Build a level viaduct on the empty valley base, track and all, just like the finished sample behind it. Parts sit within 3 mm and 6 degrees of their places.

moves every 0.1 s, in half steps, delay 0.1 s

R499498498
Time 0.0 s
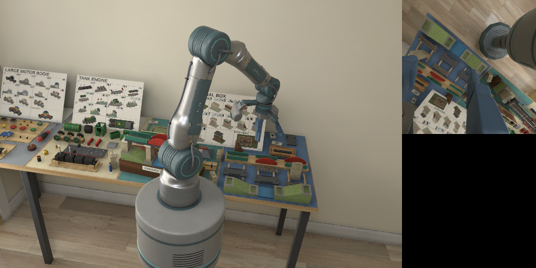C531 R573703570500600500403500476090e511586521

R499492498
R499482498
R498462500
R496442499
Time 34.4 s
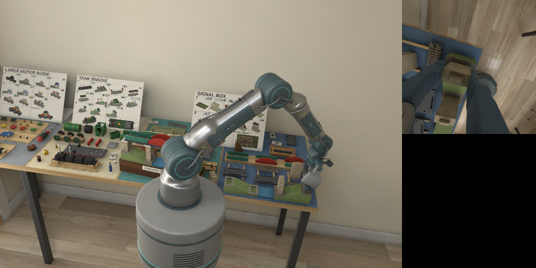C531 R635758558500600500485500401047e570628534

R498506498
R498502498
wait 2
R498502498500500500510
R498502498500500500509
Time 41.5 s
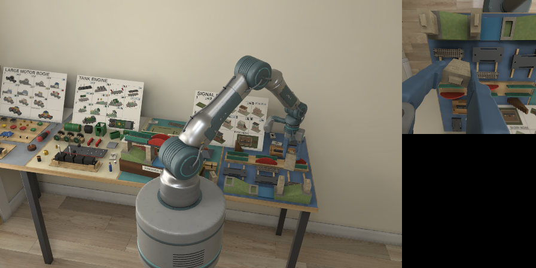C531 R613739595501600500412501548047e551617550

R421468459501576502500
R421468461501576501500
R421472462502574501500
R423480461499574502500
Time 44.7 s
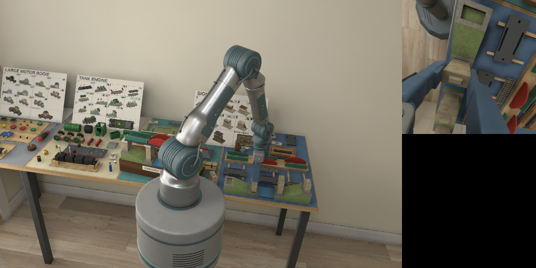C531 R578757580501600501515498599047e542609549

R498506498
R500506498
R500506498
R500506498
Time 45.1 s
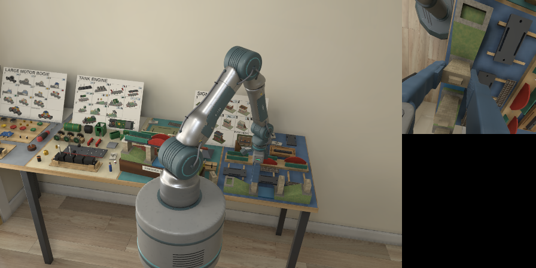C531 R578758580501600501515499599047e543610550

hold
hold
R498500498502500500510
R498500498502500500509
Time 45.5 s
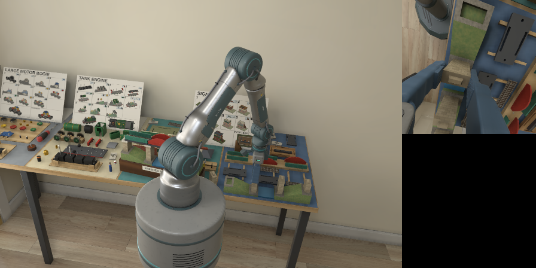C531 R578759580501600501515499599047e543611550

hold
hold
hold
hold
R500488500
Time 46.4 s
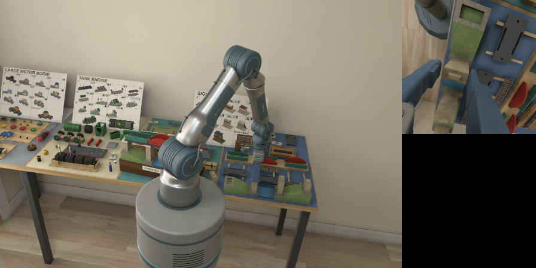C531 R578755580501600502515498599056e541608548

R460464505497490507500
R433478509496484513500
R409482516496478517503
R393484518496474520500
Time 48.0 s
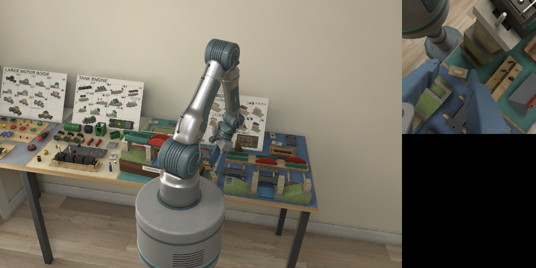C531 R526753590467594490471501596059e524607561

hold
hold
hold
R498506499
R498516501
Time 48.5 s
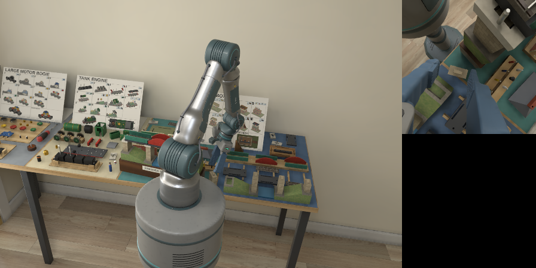C531 R526754590467594490471500596059e525608561

R498530499
R499540498
R499546496
R499544496
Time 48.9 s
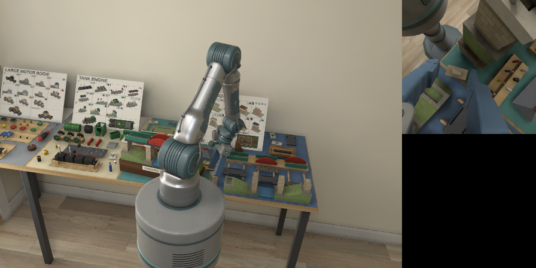C531 R526760591467594489471501596059e527612566

R500534494
R500520494
R500508494
hold
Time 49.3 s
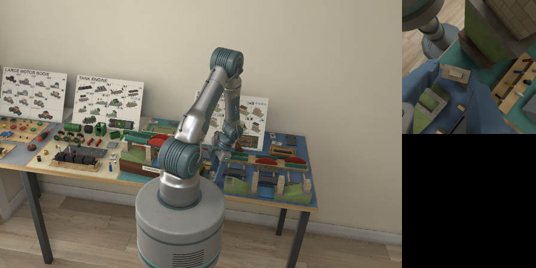C531 R526768590467594490471500596059e530618570

R499498498
R498498499500500500460
R498498499500500500460
R499498498500500500460
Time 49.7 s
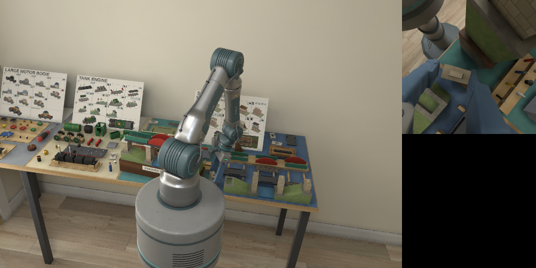C531 R526768590467594490471500596056e530618570

R499496498500500500460
R499496498500500500490
R499498498501500498490
R499498498501500498490
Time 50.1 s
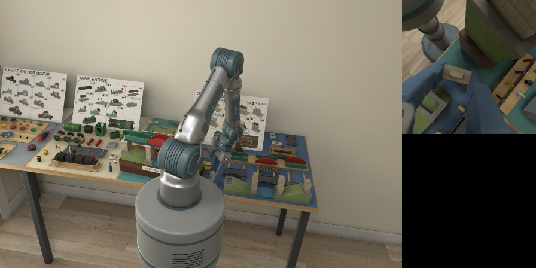C531 R526768590467594490471500596047e530618570

hold
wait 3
R499488498
R499474498
R499452498
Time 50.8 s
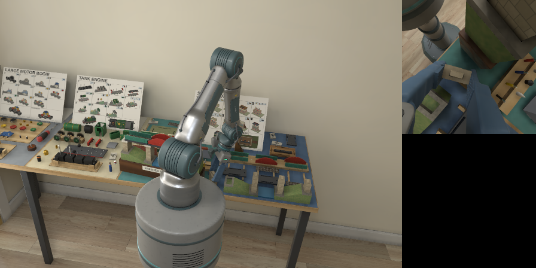C531 R526768590468594490471501596047e530617570

R499434498
R500412500
R500398500499502502500
R505396497499504502500
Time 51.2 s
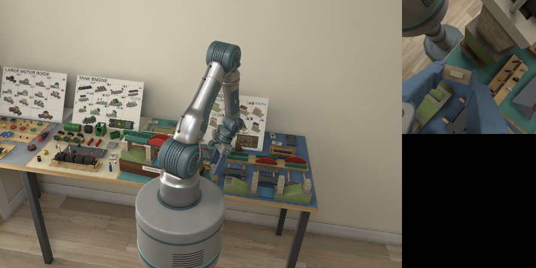C531 R526755590468594490471500596047e525608562

R512406493499508502500
R530434488500518500500
R545464485500526500500
R546488485500526500500
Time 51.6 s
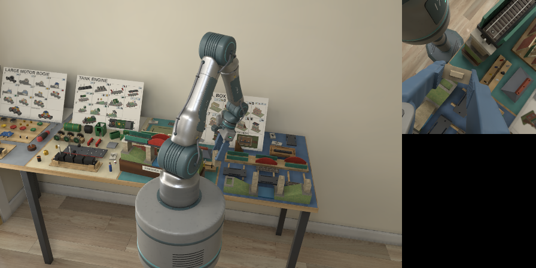C531 R529736589467594493478500598047e519597548

R538500488498522500500
R536510488498522498500
R539518487500524498500
R543538483500526500500
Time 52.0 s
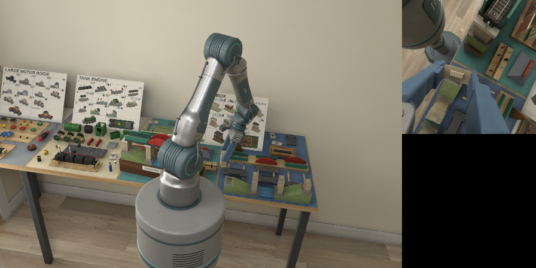C531 R538736586466594498496501600047e524598545

R544560483500526500500
R531570490500518500500
R513564494
R501542496500502498500
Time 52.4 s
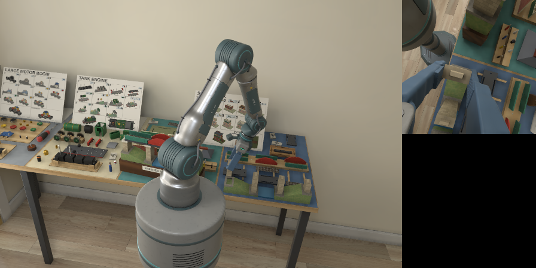C531 R547747584465594504514501599047e535604548

R497520496
R497508496
R498506498
R498504498
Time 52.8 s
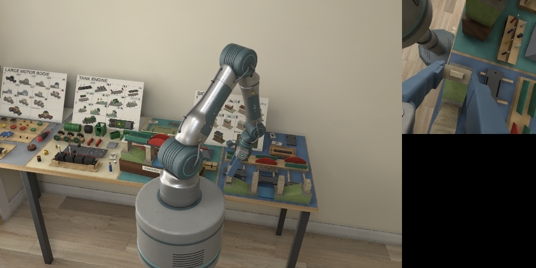C531 R547754583466594504515501599047e539608551

hold
hold
hold
R500498498
R500502500
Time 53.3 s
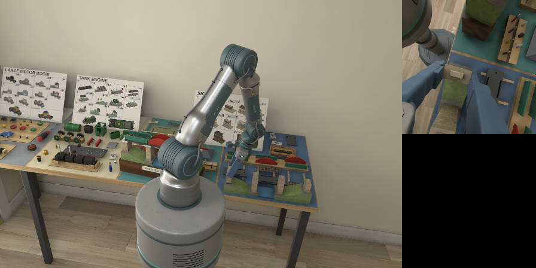C531 R547755584466594504514501599047e539609552

R500504500
R500506502
R500506502
R500508500
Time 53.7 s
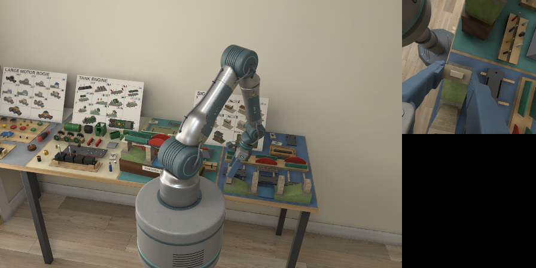C531 R548756584466594504514501599047e540610553

R500508500
R500508498
R500508498
R500506498
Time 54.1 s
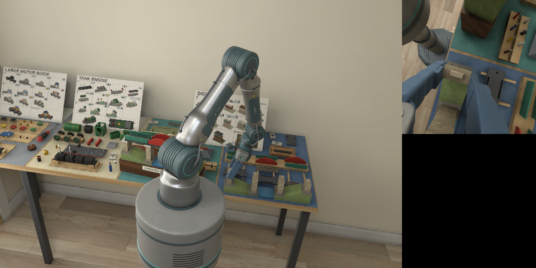C531 R548758584466594504514501599047e541611554

R500502498
R500498498
hold
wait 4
R498498498502500500510
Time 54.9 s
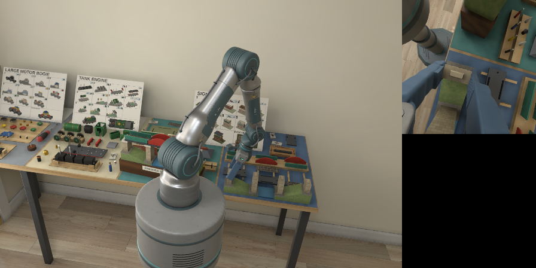C531 R548759584466594504514501599047e541612554

R498498498502500500509
hold
hold
hold
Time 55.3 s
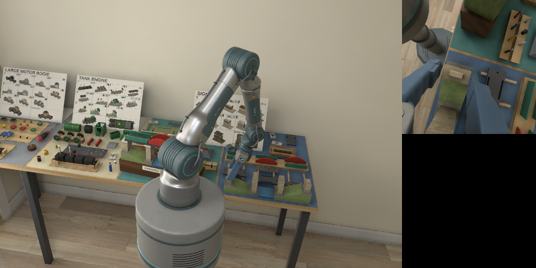C531 R548759584466594505514500599056e541612554

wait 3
R500488500
R501476504
R499454504
R495438505
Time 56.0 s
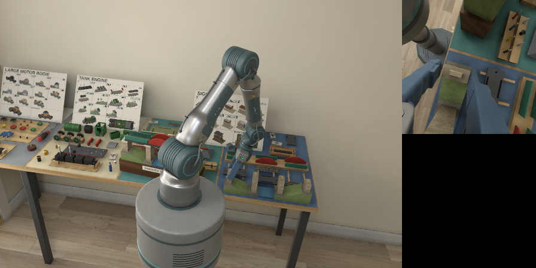C531 R548757585466594505515500599056e540611553

R484440517500500498500
R471454537
R455474564500498498500
R444490582501498496500
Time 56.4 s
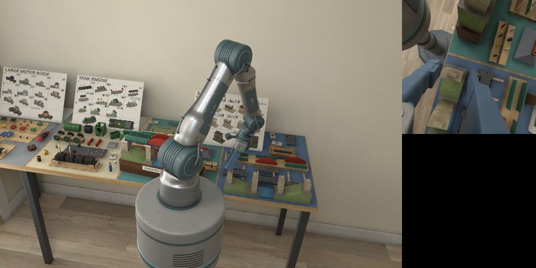C531 R545746589467594505515500599056e532604550

R435498591501498496500
R433496593503498495500
R435494594503498495500
R434494594504498497500
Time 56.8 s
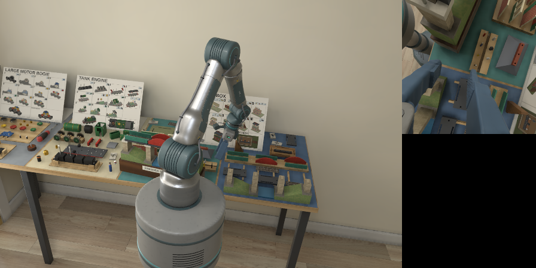C531 R532745608470595504513500599056e523605559

R432496592504498497500
R429496590503498496500
R422496586503498496500
R417496583503498496500
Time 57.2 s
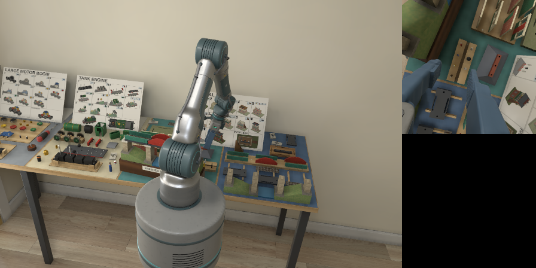C531 R518744628473596505511498599056e514609568

R414496577504498496500
R410496573504498496500
R405496565504496496500
R400496559504496496500
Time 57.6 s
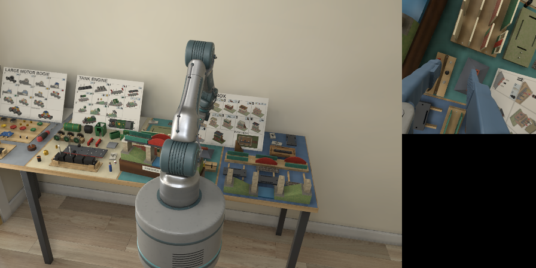C531 R500744646477597505509497600056e503613576

R397494552504498496500
R394494546504498496500
R391494538504498496500
R389496534504498496500
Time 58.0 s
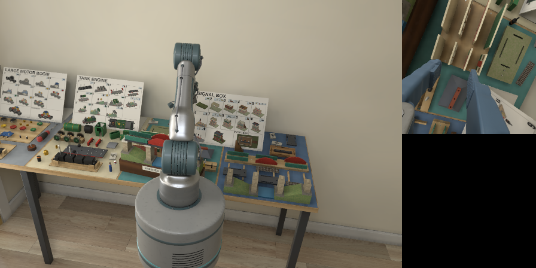C531 R479743658481598506507495600056e490618581

R388494529504496496500
R388496523502496496500
R387494522502498496500
R387496522502498496500
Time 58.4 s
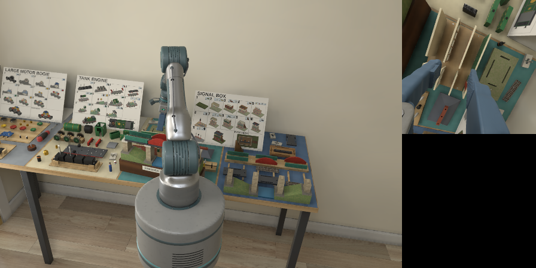C531 R455742665484599507504494600056e477622584

R387494515504496496500
R386494503504496494503
R389494484502496494500
R396494467502496494504
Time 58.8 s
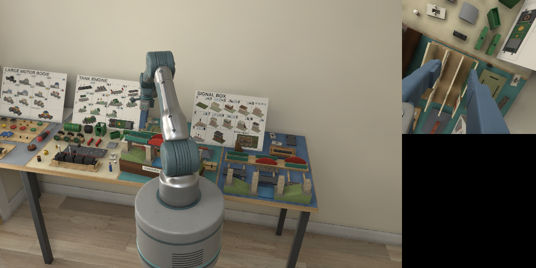C531 R431742668489599507502493600056e463629585

R414494456502496494500
R434492452502498494500
R457494459502498496500
R471496469500498498503
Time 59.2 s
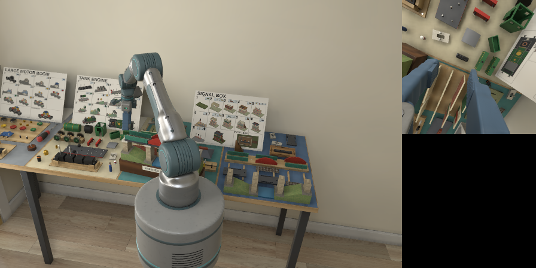C531 R411741660494600508499492600060e452629581

R473500467500498498500
R467504459500498498500
R455522445502496496500
R451546441502496494503
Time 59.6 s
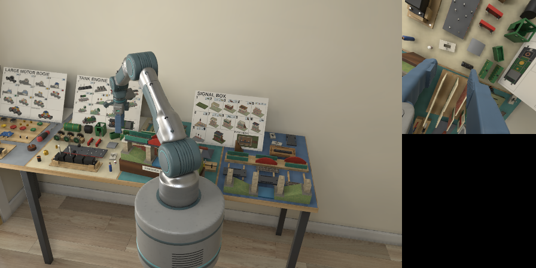C531 R404742653496600508498491600063e447627577

R459576451500498494500
R476594470
R492594486
R500576494
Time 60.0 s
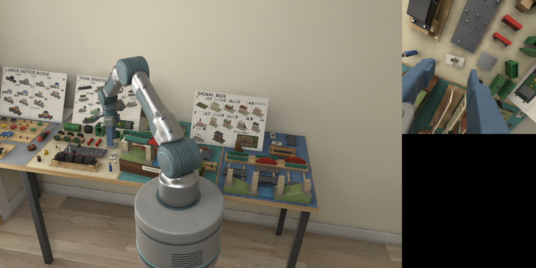C531 R395757643500600509496491600066e439634576

R502546496
R502522498
R502510500
R504508498
